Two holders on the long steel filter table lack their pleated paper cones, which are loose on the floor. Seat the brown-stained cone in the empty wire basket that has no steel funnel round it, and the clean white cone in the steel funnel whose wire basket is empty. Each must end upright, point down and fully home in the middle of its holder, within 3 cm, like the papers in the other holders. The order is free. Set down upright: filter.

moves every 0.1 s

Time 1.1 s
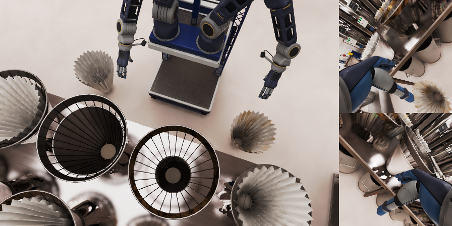C570 R440748401500600500467500406081t513490603i518589604m503590605r489590602e480636459 L613748372500600500533500594081t513510603i518411604m503411605r489410602e581641429

R500499501t500501500i500499500m500499500r500499500 L500499501t500499500i500501500m500501500r500501500
R498501501501501500500t500512501i500488501m500488500r500488500 L500500500501499499500t500489501i500512501m500512500r500512500
R494503502502503500500t500511501i500486501 L499502498502498498500i500514501
R488507504503506499500t500514501i500487501m500488500r500489500 L498505496503497496500t500486501i500513501m500512500r500512500
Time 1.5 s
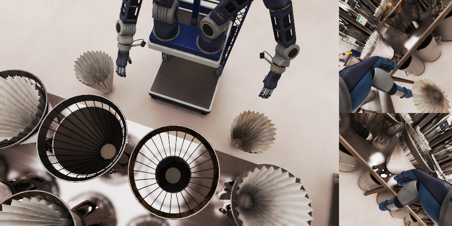C570 R438749401500600502464502407066t513500604i518577605m503579605r489579602e480636458 L612748371502600502531497595066t513501604i518423605m503421605r489420602e580641428

R482511505505509499500t500503500i500501500m500500499r500494500 L497509493505495494500t500497500i500499500m500500499r500506500
R476515506507511499500t500514500i500494500m500496500r500494500 L495513490507493493500t500486500i500506500m500504500r500506500
R471519507509514499500t500504500i500497500m500495500 L494517488508491491500t500496500i500503500m500505500r500505500
R469522507509515499500i500497500m500495501r500496500 L494520487508490489500i500503500m500505501
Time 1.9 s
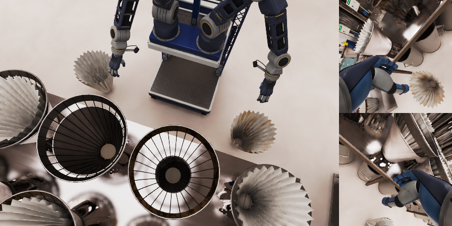C570 R427757404504599514448513416052t513509605i518572606m503574605r490573602e475639448 L611755367513598514519484597052t513491605i518428606m503426605r490427602e578642424

R469524508509516499500t500500499m500499500r500498500 L494523488507490489500t500499500i500500499m500501500
R469526509509516500500t501515498i500492499m500497499 L495526489506490489500t501483498i500509500m500504500
R470527510508516501500t500499500i500501500m500499500 L495530489506490488500t500501500i500499500m500501500
R470529512508516501500t500509500i500494500m500494500 L496534491505489488500i500500501m500502500
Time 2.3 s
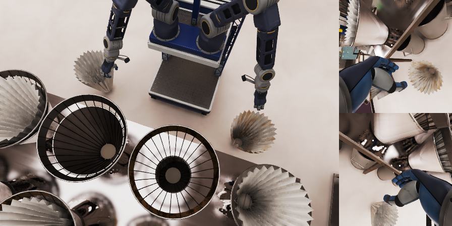C570 R414769408509596525429523433044t513514604i518570606m503572605r490572602e465647435 L609768362527593527500472596043t513485604i518431606m503429605r490428602e577646413

R470531513507516502500t499492501i500503500m500499501 L498538493504490489500i500497500
R471532514507517503500 L502540496502490490500
R472533514507516503500t500493500m500502500 L503543497500491491500
R472536517506516504500 L506545501497493493500
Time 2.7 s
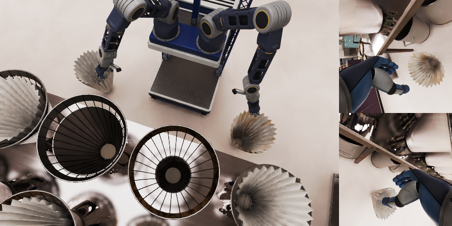C570 R401784414513594532414527456050t512509605i518571605m503571606r490572602e458660419 L610786360535588534482471594051t513493605i518429606m503429605r490428602e589659401

R473538518505517505500 L508546505495495495500
R474539518504516505500 L510546509494496497500
R475540520504516506500 L511544512493497499500e543547495
R477541521504516507500 L514543514491498500500e546549504
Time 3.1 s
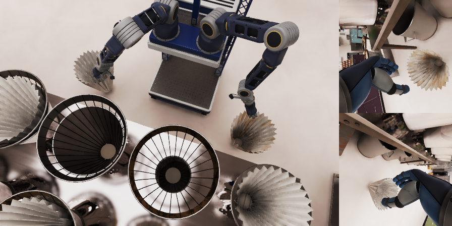C570 R390802422514592536404522480051t513508605i518571605m503572605r490572602e453683403 L614806364536589527475481595051t513493605i518429606m503429605r490428602e606678395

R478541522503516507500 L515543515490499501500e545551511
R480541524503516508500 L516543517490500503500e544551519
R481541525503515508500 L517541519489501504500e542551526
R483542525502514509500 L518540521489501504500e540550534
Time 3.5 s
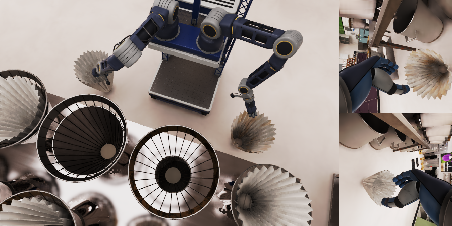C570 R381820432512592537401511504051t513508605i518571605m503572605r490572602e448707396 L621825371532594513476495597051t513493605i518429606m503429605r490428602e625700403

R483543526501514509500 L518540522489501505500e536549540
R485542527501514509500 L518539523489502506500e531548546
R486542529501514510500 L519538524489503506500e526547551
R488542529501514510500 L520538525489503506500
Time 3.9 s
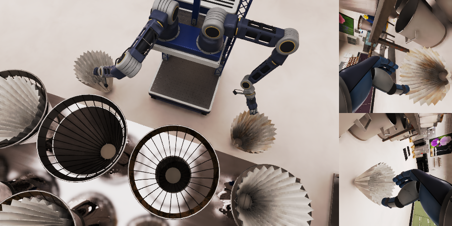C570 R374839444507593536403497526051t513508605i518571605m503572605r490572602e445732397 L629843380524597497478508597051t513493605i518429606m503429605r490428602e639721422

R489541530501514511500e492551515 L520537526489503507500
R490541530500513511500 L520536526489503508500
R490541531500513511500 L520536527490503508500
R492538529500512511500e489540525 L518533526491503507500e498535534
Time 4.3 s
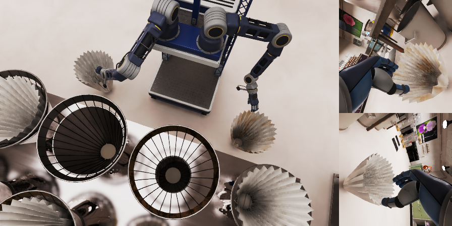C570 R369857457499593537413482545051t513508605i518571605m503572605r490572602e440753405 L638859391513597482480521596051t513493605i518429606m503429605r490428602e642740446

R494533526499510510500e489532524 L516528523493503506500e495527511
R496525520499508508500e491524521 L512522517495503505500e495520499
R497516514500505505500e494516515 L508514512496502504500e496514497
R498508508500503503500e496508509 L504507507e498508497
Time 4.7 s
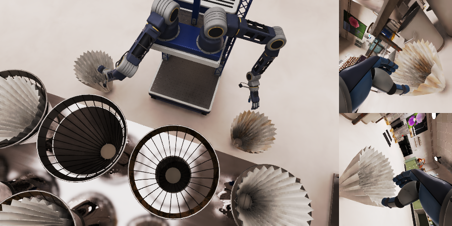C570 R367867465494593537420473554051t513508605i518571605m503572605r490572602e436764414 L642868398505596474482526595051t513493605i518429606m503429605r490428602e640750449

Re498503503 L501503503499500501500
R500500500
hold
hold
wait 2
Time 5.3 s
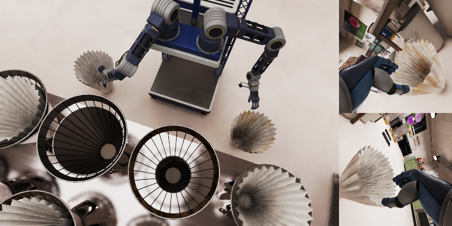C570 R367868465493593536421473554051t513508605i518571605m503572605r490572602e435765415 L642868398505596474482527595051t513493605i518429606m503429605r490428602e640751449

L501498501
hold
hold
hold
R500502501 L500502501
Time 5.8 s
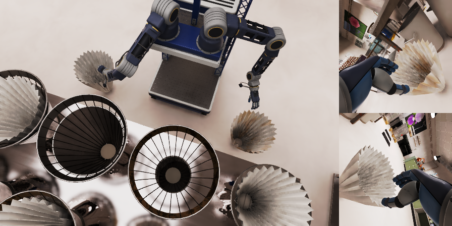C570 R367868465493593536420473554051t513508605i518571605m503572605r490572602e435765415 L642868398505596474482527595051t513493605i518429606m503429605r490428602e640750449

R500509501e500509500 L500509501e500509500
R501518501e500518499 L500517500e500518500
R501523501e500523500 L500523500e500523500
R500524501e500524502 L500524500e499524499
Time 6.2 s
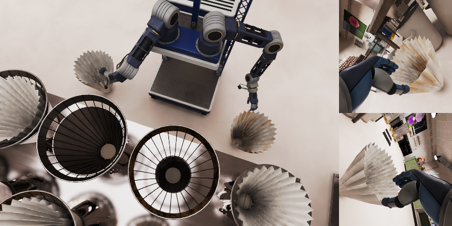C570 R367876465493593536420473554051t513508605i518571605m503572605r490572602e435772415 L642876398505596474482527595051t513493605i518429606m503429605r490428602e640757449

R500523501e500523502 L500523501e499523499
R500518500e501519499 L500518501e501518500
R500509500e501511496 L500509501e502510501
hold
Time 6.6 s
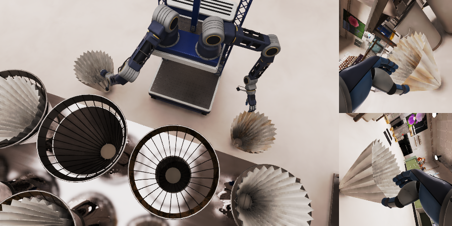C570 R367883465493593536420473554051t513508605i518571605m503572605r490572602e435780415 L642883398505596474482527595051t513493605i518429606m503429605r490428602e640765448

hold
L500500500
hold
Rt500501500i500499500m500499500r500499500 Lt500499500m500501500r500501500
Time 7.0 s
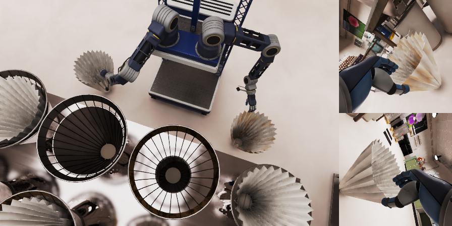C570 R367883465493593536420473554051t513508605i518571605m503572605r490572602e435780415 L642883398505596474482527595051t513493605i518429606m503429605r490428602e640765448

R500502502t500505500i500495500m500495500r500495500 L500502500t500495500i500504500m500505500r500505500
R500506504 L500505499
R500512507t500505500i500495500m500495500r500495500 L500511497i500504500m500505500r500505500
R500519509t500504500i500495500m500495500r500495500e494513517 L500517495t500496500i500505500m500505500r500505500
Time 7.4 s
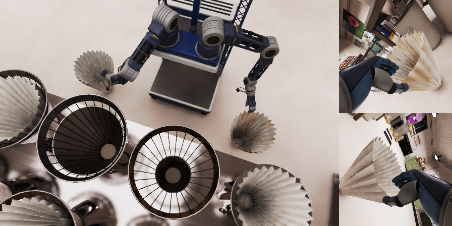C570 R367887467493593537421473554041t513513605i518566605m503566605r490566602e435782417 L642886397505596474482527595042t513488605i518433606m503434605r490434602e639768448

R499522511t500504500i500495500m500495500r500495500e493515521 L499521494t500496500i500505500m500505500r500505500
R499523512t500504500i500495500m500495500r500495500e491515523 L499521493t500496500i500505500m500505500r500505500
R500520510t500504500i500495500m500495500r500495500e489511522 L499518494501500499500t500496500i500506500m500505500r500505500
R500513507t500504500i500495500m500495500r500495500e489505519 L500512497t500496500i500507500m500505500r500505500
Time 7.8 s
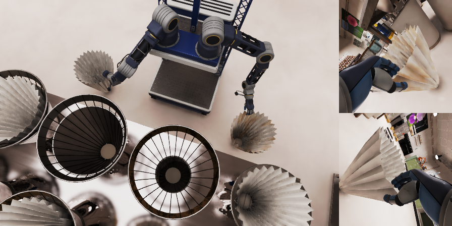C570 R367896472493593537420473554031t513517605i518560605m503560605r490560602e431788426 L642895394506597474482526595032t513484605i518440606m504440605r490440602e636777445

R500506504t500504500i500495500m500495500r500495500e492501512 L500506498500500500500t500495500i500506500m500505500r500505500
R500502502t500505500i500495500m500495500r500495500 Lt500495500i500507500m500505500r500505500
Rt500505500i500494500m500495500r500495500 L500500500t500495500i500507500m500505500r500505500
Rt500505500i500494500m500495500r500495500 Lt500495500i500507500m500505500r500505500
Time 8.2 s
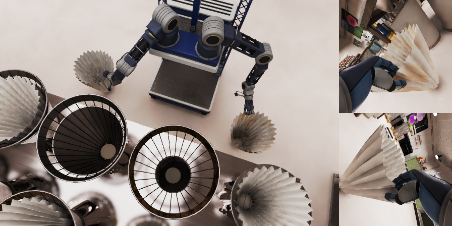C570 R367897472493593536420473554019t513522605i518554606m503554606r490554602e429788430 L642896394505596474482526595019t513479605i518448606m504446606r490446602e635778444

Rt500505500i500494500m500494500r500495500 Lt500495500i500507500m500505500r500505500
Rt500505500i500494500m500494500r500494500 Lt500495500i500507500m500506500r500505500
Rt500505500i500494500m500494500r500494500 Lt500494500i500507500m500506500r500505500
Rt500505500i500494500m500494500r500494500 Lt500494500i500506499m500506500r500505500
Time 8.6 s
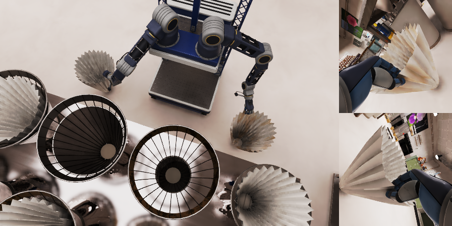C570 R367897472493593536420473554008t513527605i518547606m503547606r489548603e429788430 L642896394505596474482526595007t513473605i518455606m504453606r490451602e635778444

Rt500501500i500494500m500494500r500499499 Lt500494500m500506500r500506500
Rt500508497i500495498m500498498r500498499 Lt500497499i500504499m500501500r500509500
Rt501519493i499490495m500496497r500497499 Lt502480492i499512495m500504497
Rt503530486i499486492m500494496r500497499 Lt505466482i498520490m500507495
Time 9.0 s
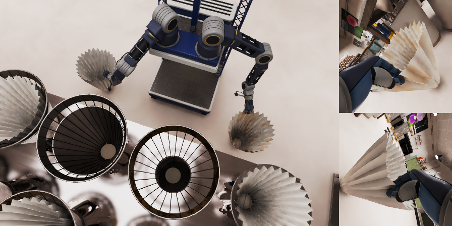C570 R367897472493593536420473554002t513530604i517543605m503546605r489546602e429788430 L642896394505596474482526595001t513471605i519457606m504457604r489459603e635778444

Rt504530485i499485492m501492496r501496498 Lt507459474i497525486m501510494r501507496
Rt503529485i499482491m501490495r501495498 Lt505465479i496524487m501506496r502507496
Ri501480490r501497499 Lt504471485i497522489m500504498
Rt501525487m500491495 Lt503472486r501504498
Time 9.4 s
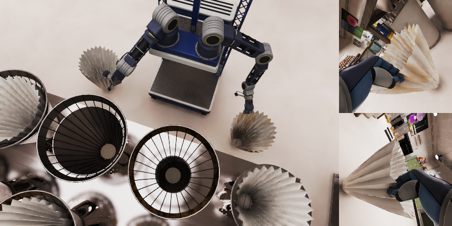C570 R367897472493593536420473554000t515532604i518545605m504545605r490544601e429788430 L642896394505596474482526595000t514469604i518456606m504460603r490461602e635778444

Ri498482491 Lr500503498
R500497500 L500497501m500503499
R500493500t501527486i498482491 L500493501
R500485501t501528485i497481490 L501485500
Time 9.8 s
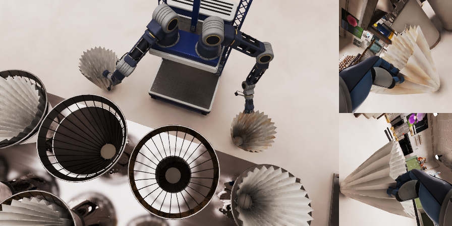C570 R367895472493593536420473554000t514532604i518544605m502545605r490544601e429787428 L642894394505596474482526595000t513469604i518456606m504460603r489460602e635777444

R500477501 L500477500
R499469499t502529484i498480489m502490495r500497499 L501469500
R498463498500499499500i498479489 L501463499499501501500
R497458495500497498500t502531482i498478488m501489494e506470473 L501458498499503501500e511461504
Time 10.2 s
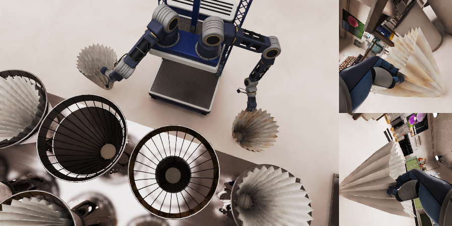C570 R367883472493593536420474554000t515532604i518544605m505545605r490544602e429778419 L642882393505596474482526595000t513469604i518456606m504460603r489460602e640765445

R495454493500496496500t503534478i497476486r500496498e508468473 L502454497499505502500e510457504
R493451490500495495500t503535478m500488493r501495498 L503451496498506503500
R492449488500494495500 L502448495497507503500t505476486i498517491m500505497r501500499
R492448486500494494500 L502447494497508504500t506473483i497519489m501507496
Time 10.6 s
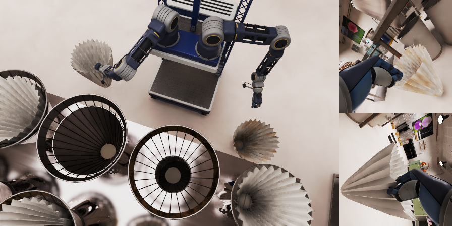C570 R364860466498594535414480546000t514532604i518544605m501544605r490543601e433763408 L643858391499596471491529595000t511461602i518460605m503460603r490463600e644745446

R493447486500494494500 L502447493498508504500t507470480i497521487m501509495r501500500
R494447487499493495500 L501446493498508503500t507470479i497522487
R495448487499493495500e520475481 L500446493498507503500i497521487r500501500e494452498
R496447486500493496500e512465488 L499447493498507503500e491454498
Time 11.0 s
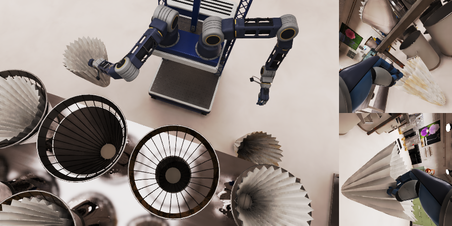C570 R361836460501594534408488537000t514532604i518544605m501544605r490543601e439749400 L643835388491595469500531595000t511459601i518462604m503459604r491463600e642723444

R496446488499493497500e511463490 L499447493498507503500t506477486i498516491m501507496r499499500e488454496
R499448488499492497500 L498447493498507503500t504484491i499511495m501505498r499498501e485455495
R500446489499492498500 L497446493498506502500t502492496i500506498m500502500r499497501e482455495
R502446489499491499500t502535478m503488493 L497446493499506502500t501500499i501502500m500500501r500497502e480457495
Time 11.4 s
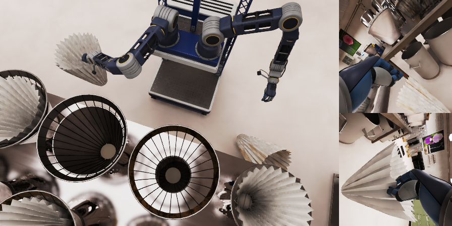C570 R361813454501594533404492526000t515532604i518544605m501544605r490543601e445734396 L641812384485594468508533594000t511460601i519462604m503459604r490461601e636703442

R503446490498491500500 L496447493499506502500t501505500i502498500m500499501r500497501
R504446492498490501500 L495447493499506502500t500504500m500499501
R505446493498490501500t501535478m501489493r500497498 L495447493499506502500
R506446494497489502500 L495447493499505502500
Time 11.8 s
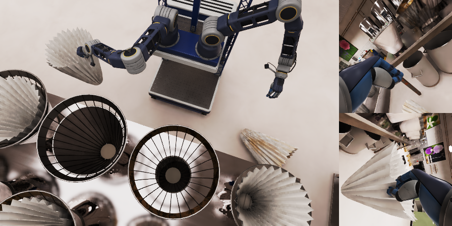C570 R362790450495595529401491511000t515532604i518544605m503544605r490543601e453720394 L639788381480593469516535592000t510464601i519462604m503458605r490459602e625685440

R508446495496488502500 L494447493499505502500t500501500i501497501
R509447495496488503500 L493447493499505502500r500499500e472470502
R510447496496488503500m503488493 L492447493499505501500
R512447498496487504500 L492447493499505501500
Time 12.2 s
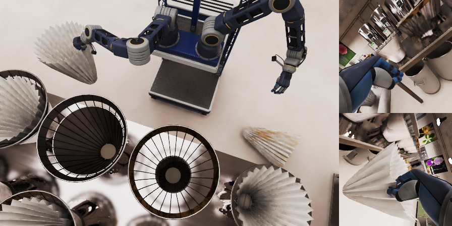C570 R366767447486597522401487493000t514532604i518544605m502544605r490543601e461704396 L635765377476592469522536591000t510464601i519461604m503458605r490458602e612672440

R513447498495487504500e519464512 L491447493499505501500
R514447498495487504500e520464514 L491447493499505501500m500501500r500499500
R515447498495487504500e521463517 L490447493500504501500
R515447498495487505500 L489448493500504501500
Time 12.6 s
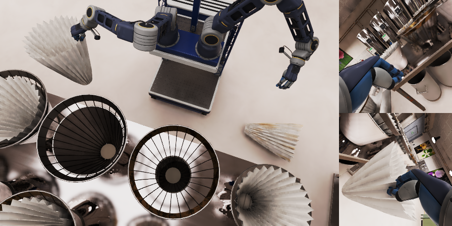C570 R372746446477597512405480477000t514532604i518544605m503544605r490543601e470688403 L632745374473592471527536589000t510464601i519461605m503458606r490457602e599662440

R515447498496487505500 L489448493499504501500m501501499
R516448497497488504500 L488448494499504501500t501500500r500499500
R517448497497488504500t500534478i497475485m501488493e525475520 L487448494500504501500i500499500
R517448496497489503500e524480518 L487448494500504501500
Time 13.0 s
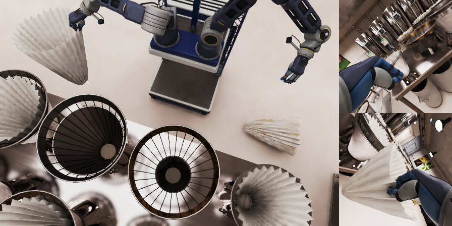C570 R379721444469595501413472459000t514532604i518544605m505544605r490543601e481675412 L625720371470591472532537587000t510465601i519461604m503458605r490456602e587656441

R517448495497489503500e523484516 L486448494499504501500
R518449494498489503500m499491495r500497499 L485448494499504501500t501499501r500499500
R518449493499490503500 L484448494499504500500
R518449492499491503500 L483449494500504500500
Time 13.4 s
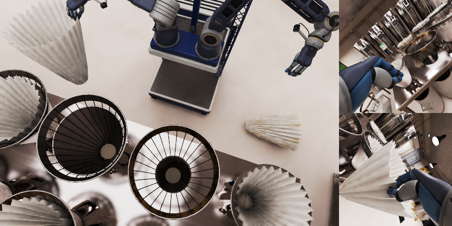C570 R387698440465593494422467447000t514532603i518544605m506544605r489544601e491669418 L619697368468591474537538585000t510465602i519462604m503458605r490455602e579653442

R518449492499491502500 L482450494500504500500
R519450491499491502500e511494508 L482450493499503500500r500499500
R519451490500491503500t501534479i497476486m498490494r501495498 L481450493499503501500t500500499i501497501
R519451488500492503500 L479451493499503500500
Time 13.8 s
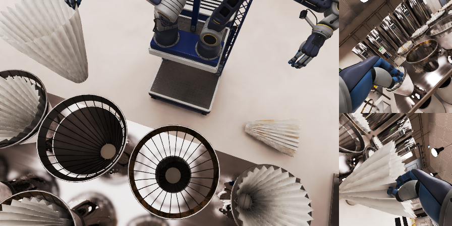C570 R395677435463592489431464437000t514532603i518544605m503545605r489544601e496666422 L610676364467591475542538583000t510464602i519461604m503458605r490455602e574652442

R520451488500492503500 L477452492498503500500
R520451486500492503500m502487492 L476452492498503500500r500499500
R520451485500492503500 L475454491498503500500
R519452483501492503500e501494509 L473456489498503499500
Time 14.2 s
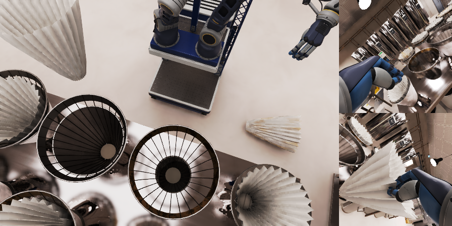C570 R404655428460591485440462429000t513532603i518543605m504544605r489543601e500663427 L599655360466591474546539580000t510465601i519461605m503458605r490454602e572652441

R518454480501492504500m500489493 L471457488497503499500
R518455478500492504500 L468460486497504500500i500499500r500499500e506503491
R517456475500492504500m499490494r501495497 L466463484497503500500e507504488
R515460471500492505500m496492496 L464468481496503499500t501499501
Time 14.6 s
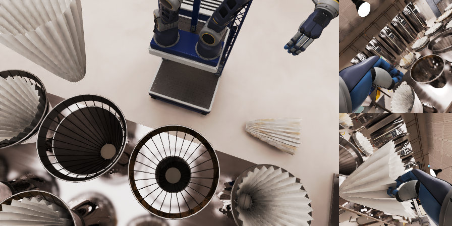C570 R411636417457588482451460422000t513532603i518543605m508544605r489544601e499660432 L585638352466590473550542576000t510465601i519462604m503458605r490453602e575653436

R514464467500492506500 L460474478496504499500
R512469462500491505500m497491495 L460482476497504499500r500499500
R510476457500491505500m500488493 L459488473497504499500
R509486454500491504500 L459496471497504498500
